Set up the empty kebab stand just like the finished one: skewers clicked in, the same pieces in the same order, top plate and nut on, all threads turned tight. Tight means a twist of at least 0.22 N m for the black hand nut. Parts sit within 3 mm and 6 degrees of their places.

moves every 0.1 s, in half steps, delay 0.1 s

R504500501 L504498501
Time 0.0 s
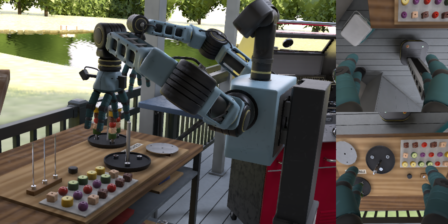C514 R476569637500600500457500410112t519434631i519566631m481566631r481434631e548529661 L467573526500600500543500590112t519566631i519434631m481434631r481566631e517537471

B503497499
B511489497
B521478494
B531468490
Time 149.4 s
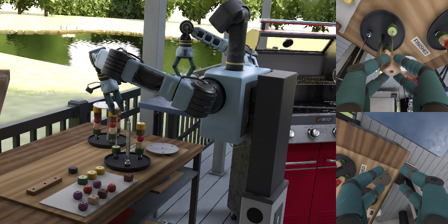C514 R525573752500600500600500498027t519478631i519522631m481522631r481478631e595548743 L457600667532594511467500594006t519510630i519488631m481488631r481510631e467545588

L502538498t500497499m500507497
L502558498
L502576498e495526507
L503590496
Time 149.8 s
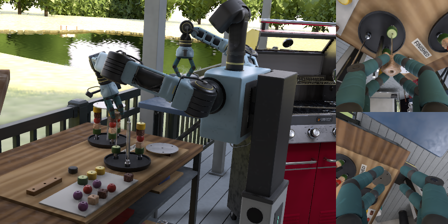C514 R525573752500600500600500498027t519478631i519522631m481522631r481478631e595548743 L457605667532594511467500594006t519510630i519488631m481488631r481510631e466547589

L501598496t499498499i500505498m500504498r500496498
L501600496m500505498r500495498
L501598496m500504498r500496498
L501584496t500499500i500502500m500502500r500498500
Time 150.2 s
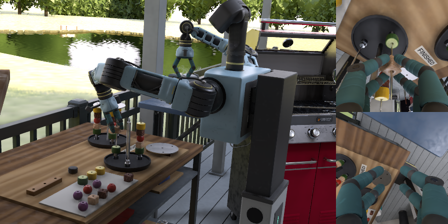C514 R525573752500600500600500498027t519478631i519522631m481522631r481478631e595548743 L457620667532594511467500594006t519511631i519488631m481488630r481511631e465553590

L503566496t500501500i500499500m500499500r500501500
L503540496t500503500i500497500m500497500r500503500
Lt500504500i500495500m500495500r500505500
Lm500496500
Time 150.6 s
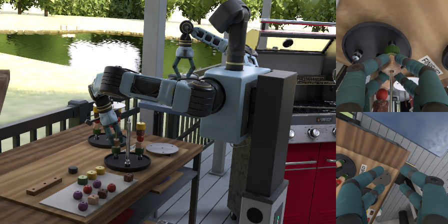C514 R525573752500600500600500498027t519478631i519522631m481522631r481478631e595548743 L457633667532594511467500594010t519512631i519487631m481486631r481512631e464559591

Lt500502500m500499500
Lt500502500r500502500
Lm500500501
L500482498m500499500
L500452498t500501500r500501500
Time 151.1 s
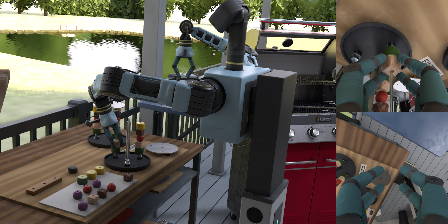C514 R525573752500600500600500498027t519478631i519522631m481522631r481478631e595548743 L457633667532594511467500594018t519516631i519483631m481483631r481517631e464559591

L500416498
L503384496
L503364494
L501354492e513436494
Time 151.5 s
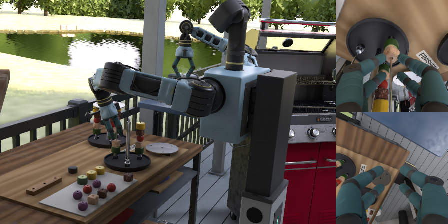C514 R525573752500600500600500498027t519478631i519522631m481522631r481478631e595548743 L457623667532594512467500594019t519517631i519483631m481482631r481517631e465554590

L504370470500516502500m500501500
L508402432499540506500
L512442395499566510500
L514476367498582512500
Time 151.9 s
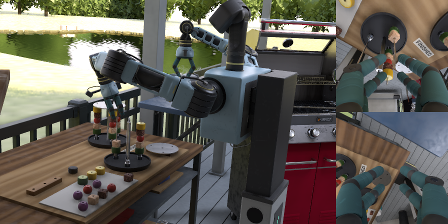C514 R525574752500600500600500498027t519478631i519522631m481522631r481478631e595548743 L457602663531595510474499596019t519517631i519483631m481483631r481518631e466545586

L513500354498590512500
L516516353500594512500
L515534357499580510500e508512392
L514552363499552508500e515520387
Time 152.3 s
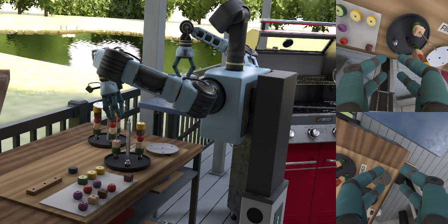C514 R525573752500600500600500498027t519478631i519522631m481522631r481478631e595548743 L459599641525597496520498598019t519517631i519483631m481483631r481518631e466543569

L513570369
L513586374498510500500
L512594378
L513598383
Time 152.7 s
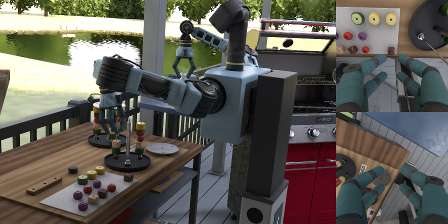C514 R525573752500600500600500498027t519478631i519522631m481522631r481478631e595548743 L460609620520598491542500591019t519517631i519483631m481483631r481518631e468547551

L513598387
L514596391
L512586403
L510570419
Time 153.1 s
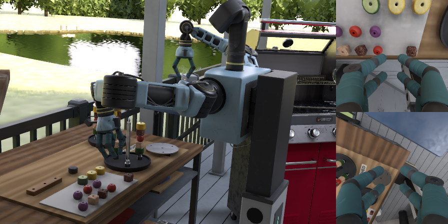C514 R525573752500600500600500498027t519478631i519522631m481522631r481478631e595548743 L462625601521597491542500591019t519517631i519483631m481483631r481518631e474557535

L508548445
L505524468
hold
hold
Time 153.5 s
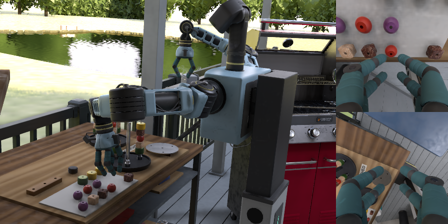C514 R525573752500600500600500498027t519478631i519522631m481522631r481478631e594548743 L463635590521597491543500591019t519517631i519483631m481483631r481518631e480562527

L502500500
hold
L502502500
L502518498
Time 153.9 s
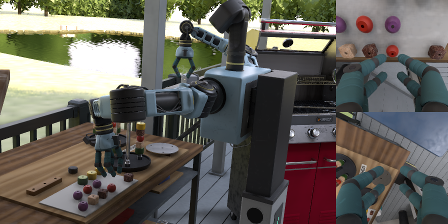C514 R525573752500600500600500498027t519478631i519522631m481522631r481478631e594548743 L463635590521597490543500590019t519517631i519483631m481483631r481518631e480562527

L502536498
L502552498
L502560498t500496500i500505500m500504500r500495500
L502556498
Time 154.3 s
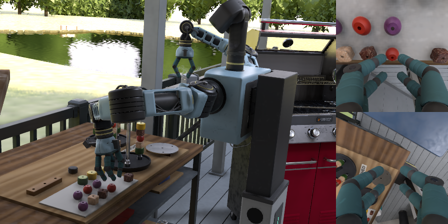C514 R525573752500600500600500498027t519478631i519522631m481522631r481478631e594548743 L463640590521597490543500590019t519517631i519483631m481483631r481518631e479563528

L502548498t500496500i500505500m500504500r500495500
L502530498t500495500i500505500m500504500r500494500
Li500505500m500504500r500495500
Lt500495500i500505500m500504500r500494500
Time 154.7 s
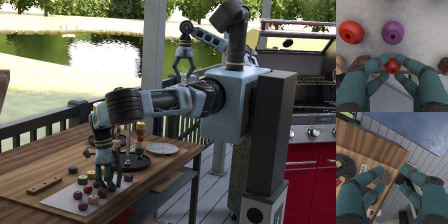C514 R525573752500600500600500498027t519478631i519522631m481522631r481478631e594548743 L463648590521597490543500590008t519512631i519488631m481488631r481512631e477564530

Lt500495500i500506499m500504500r500494499
Lt500495500i500506499m500505500r500494499
Lt500495500m500505500
Lt500498499i500504499m500503499r500497499
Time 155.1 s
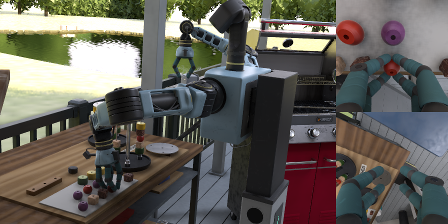C514 R525573752500600500600500498027t519478631i519522631m481522631r481478631e594548743 L463648590520597490543500591001t519508632i519491632m481490632r481508632e477564530

Lt500495498i500508497m500507497r500492497
L500488500
L502460500i500508497
L501430508
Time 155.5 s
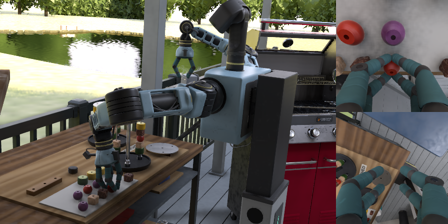C514 R525573752500600500600500498027t519478631i519522631m481522631r481478631e594548743 L463648590520597490543500591000t519506631i519492632m481492631r481506632e478564530

L501406522
L499396546
L496394570
L493398590
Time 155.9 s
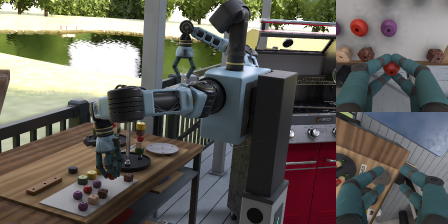C514 R525573752500600500600500498027t519478631i519522631m481522631r481478631e594548743 L462635593520598491542500591000t519506631i519492632m481492631r481506632e478562529

L491400600
L493402602
L495402602
L495404602
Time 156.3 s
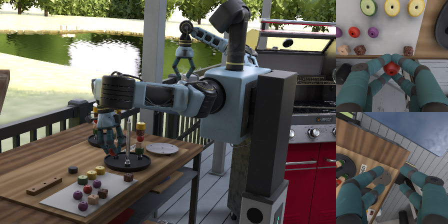C514 R524573752500600500600500498027t519478631i519522631m481522631r481478631e594548743 L461619608520597490543500590000t519506631i519492632m481492631r481506631e471555541

L494410606
L494422612
L492438622e482464619
L491458630e489472630
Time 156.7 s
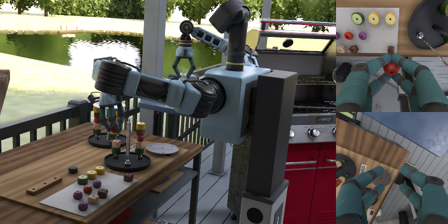C514 R525573752500600500600500498027t519478631i519522631m481522631r481478631e595548743 L460604626521597490543501590000t519506631i519492632m481492631r481506631e466548557

L490478634
L490494634
L491504632
L493508618
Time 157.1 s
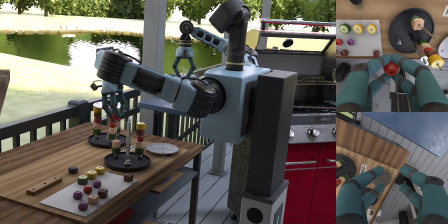C514 R525573752500600500600500498027t519478631i519522631m481522631r481478631e595548743 L458599648521597489543501590000t519506631i519492632m481492631r481506631e465545579

L494508596
L497506564
L497504532
hold
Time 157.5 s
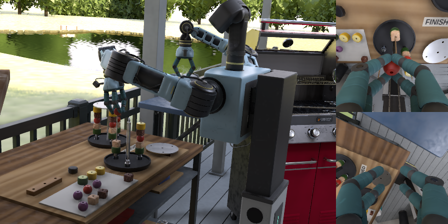C514 R525574752500600500600500498027t519478631i519522631m481522631r481478631e595548743 L457600666521597489543501590000t519506631i519492632m481492631r481506631e469547597

hold
hold
hold
L500504498
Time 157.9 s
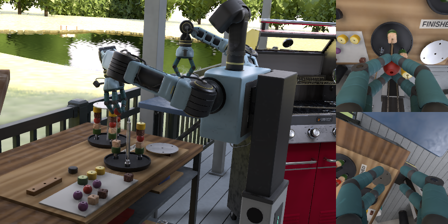C514 R525573752500600500600500498027t519478631i519522631m481522631r481478631e595548743 L457600667521597490543500590000t519506631i519492632m481492631r481506631e469547599

L498510498
L499526496
L499542496500500498500
L501564496497500493500
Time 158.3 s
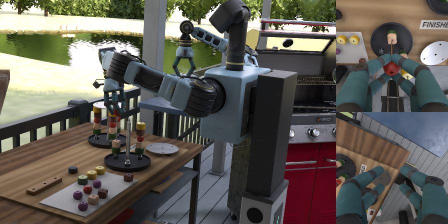C514 R525573752500600500600500498027t519478631i519522631m481522631r481478631e595548743 L457602667521597490543500590000t519506631i519492632m481492631r481506631e469548599

L500582498494500487500
L500594498492500485500
L498598498494498485500
L501588496496500489500t499500499i500503498m500502498r500498498
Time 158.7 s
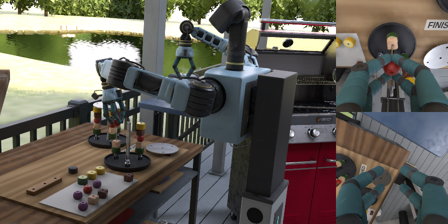C514 R525573752500600500600500498027t519478631i519522631m481522631r481478631e595548743 L457614667526596487543500590000t519506631i519492632m481492631r481506632e469555602

L501572496t499506500i500496499m500496499r500505499
L501546496500500498500t500510500i500491500m500492500r500510500
L501524496t500510500i500490500m500491500r500510500
Lt500507500i500491500m500492500r500509500
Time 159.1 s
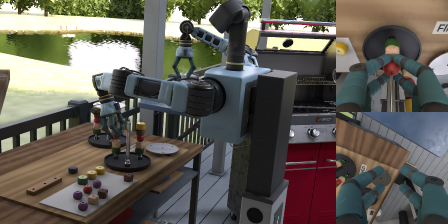C514 R525573752500600500600500498027t519478631i519522631m481522631r481478631e595548743 L457626667531594485543500591005t519511631i519490631m481489630r481510631e469563605

Lt500503500i500496500m500497500r500503500
Li500499500
Lt500499500i500501500
L500484498
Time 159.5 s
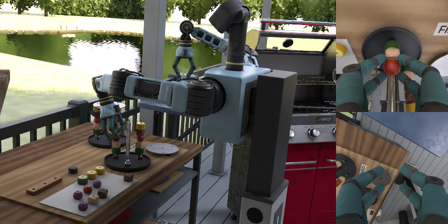C514 R525573752500600500600500498027t519478631i519522631m481522631r481478631e595548743 L457628667531594486542500591019t519517631i519482631m481483631r481517631e469563605

L500456498
L502422498
L503392496
L505376491500498500500t500503500i500498500m500498500r500502500e507436495
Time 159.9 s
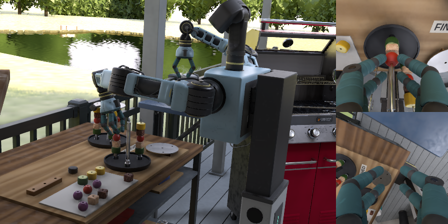C514 R525573752500600500600500498027t519478631i519522631m481522631r481478631e595548743 L457620667531594486542500591017t519516631i519483631m481483631r481517631e469561604

L507370479500494500500e503434480
L515392452500478500500
L527430415500456500500
L537468384500438498500
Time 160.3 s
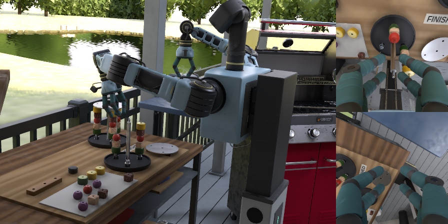C514 R525574752500600499600500498027t519478631i519522631m481522631r481478631e595548743 L458601664531594488536500593022t519519631i519481631m481481631r481519631e469550600

L544490367500428498500
L547506361499422496500
L548522366499420496500
L547542375499430496500
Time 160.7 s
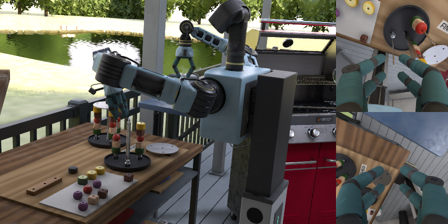C514 R525573752500600500600500498027t519478631i519522631m481522631r481478631e595548743 L464599643533594502497499600022t519519631i519481631m481481631r481519631e464546572

L543566387498452498500e532530365
L536590404
L530610422
L526618435
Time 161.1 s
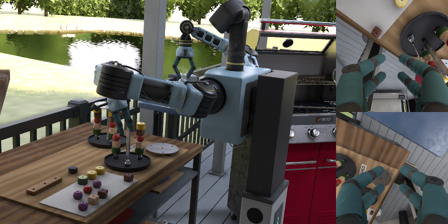C514 R525573752500600500600500498027t519478631i519522631m481522631r481478631e595548743 L470610626532594510471500596022t519519631i519481631m481481631r481519631e469551547

L523620443
L519606450500500500500
L516586458
L512558471
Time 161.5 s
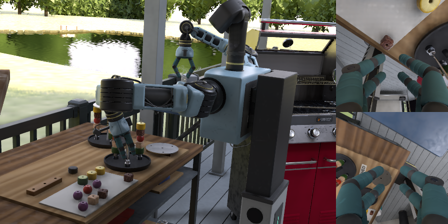C514 R525573752500600500600500498027t519478631i519522631m481522631r481478631e594548743 L473629617533594510471500596022t519519631i519481631m481481631r481519631e471558539

L509532483
hold
hold
hold
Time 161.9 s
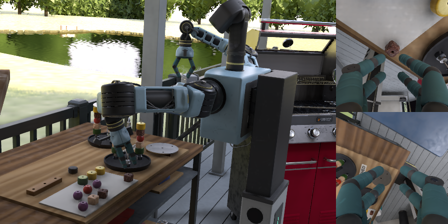C514 R525573752500600500600500498027t519478631i519522631m481522631r481478631e594548743 L474634614532594510471500596022t519519631i519481631m481481631r481519631e473561537

L500500498
L500502498
L502518500
L504536501
L504552501e489510517
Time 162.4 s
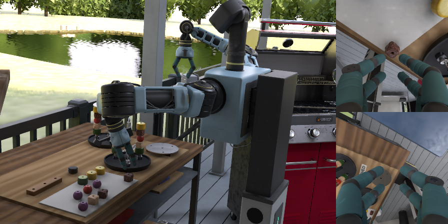C514 R525573752500600500600500498027t519478631i519522631m481522631r481478631e594548743 L474636614532594510471500596022t519519631i519481631m481481631r481519631e473562537

L502560500t500495500i500505500m500504500r500495500e487508520
L502556500
L502548498t500495500m500504500r500495500
L502532498t500495500i500505500m500504500r500495500
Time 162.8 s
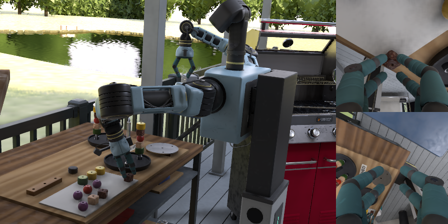C514 R525573752500600500600500498027t519478631i519522631m481522631r481478631e595548743 L475645615533594510471500596014t519515631i519485631m481484631r481515631e471563540

Lt500495500i500505500m500504500r500495500
Lt500495500i500505500m500504500r500497500
Lt500499499i500503499m500502499r500497499
Lt500496498i500508497m500507497r500492497
Lt500493496i500512494m500512495r500487494
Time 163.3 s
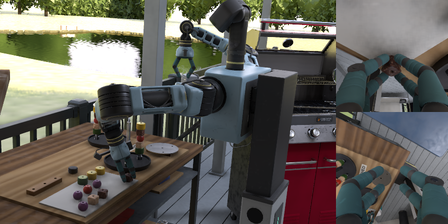C514 R525573752500600500600500498027t519478631i519522631m481522631r481478631e595548743 L475648615532594510471500596008t519511631i519488631m481486631r481512631e470564541

L500486498i500511495m500511496r500489495
L500460498t500495498i500509496m500509497r500491496
L500428502t500496499i500508497m500507497r500492497
L499404508i500507497r500493497
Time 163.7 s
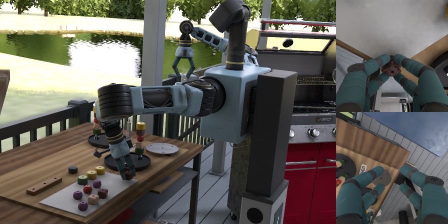C514 R524573752500600500600500498027t519478631i519522631m481522631r481478631e595548743 L474645615532594510471500596005t519510630i519489631m481488631r481510631e471564540

L495386519500498498500
L491378531500496498500t499496498i500506497r500494497
L488372541m500506498e490458527
L485370546500496498500t500497499e489448535
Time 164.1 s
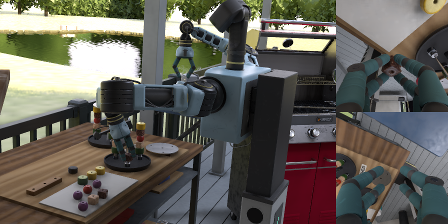C514 R525573752500600500600500498027t519478631i519522631m481522631r481478631e595548743 L473627618532594511469500595006t519510630i519489630m481488630r481511631e472559539

L482374554500496500500t500497499i500506498e485448548
L478378564500494500500r500494498
L474396581m500505498
L467420600
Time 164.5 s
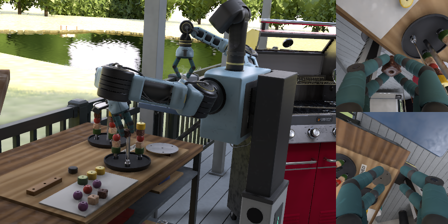C514 R525573752500600500600500498027t519478631i519522631m481522631r481478631e594548743 L470607627532594511467500594006t519511630i519489630m481488630r481511631e470551545

L461450615
L457476625
L457494627
L457504625
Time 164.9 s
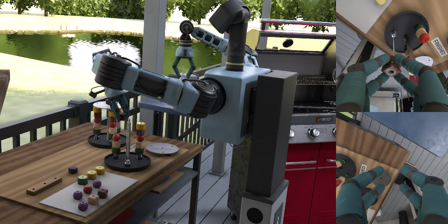C514 R525573752500600500600500498027t519478631i519522631m481522631r481478631e594548743 L463598646532594511466501594006t519511630i519489631m481488630r481511631e466546563

L463506612
L470506591
L481504562
L489502533
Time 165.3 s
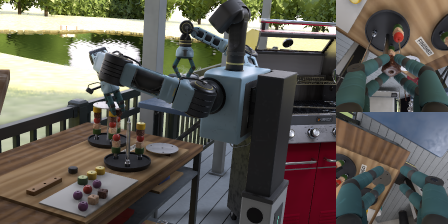C514 R525573752500600500600500498027t519478631i519522631m481522631r481478631e595548743 L458599664533594511467501594006t519511630i519489631m481488630r481511631e465547583

hold
hold
hold
hold
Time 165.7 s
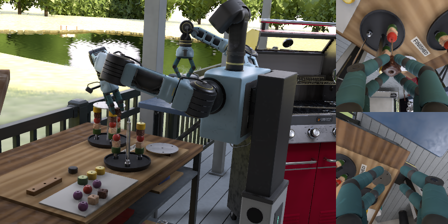C514 R525573752500600500600500498027t519478631i519522631m481522631r481478631e595548743 L457599667532594511466500594006t519511630i519489631m481488630r481511631e466548588

L502504498
L502512498
L502528498e499506506
L502546498
L503570496
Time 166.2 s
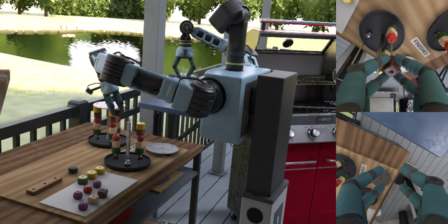C514 R525573752500600500600500498027t519478631i519522631m481522631r481478631e595548743 L457601667532594512466500594006t519511630i519489631m481488630r481511631e465549588

L503590496t500498499i500505498m500504498r500495498
L503590496500500500500t500499500i500502500m500501500r500498500
L501578496t500501500i500499500m500499500r500501500
L501550496t500503500i500497500m500497500r500503500
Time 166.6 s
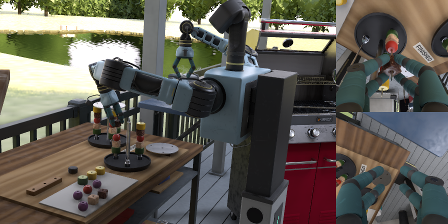C514 R525573752500600500600500498027t519478631i519522631m481522631r481478631e595548743 L457614667532594511466500594007t519511631i519488631m481487630r481511631e465553588

Lt500504500i500496500m500496500r500504500
L503508496
Lm500499500
Lt500502500r500502500
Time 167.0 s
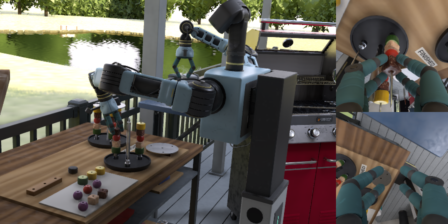C514 R525573752500600500600500498027t519478631i519522631m481522631r481478631e595548743 L457620667532594511466500594014t519515631i519485631m481484631r481515631e464556589

Li500499500r500502500
L500482498t500502500i500499500m500499500
L500452498i500499500
L501416496i500499500
